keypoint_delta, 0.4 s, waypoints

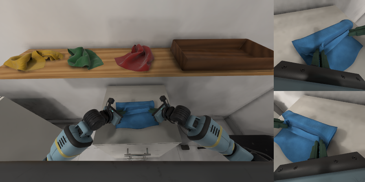R 93 536 300, -51 69 51, 72 2 70, 4. L -89 534 289, 48 68 55, 76 -1 -65, 5. Base. Head 0 49. Camera 1322, 0 75 66, 100 0 0

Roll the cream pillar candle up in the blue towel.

R501502501504501503497500497 L500507503495502501502502495 B500500500 E500500
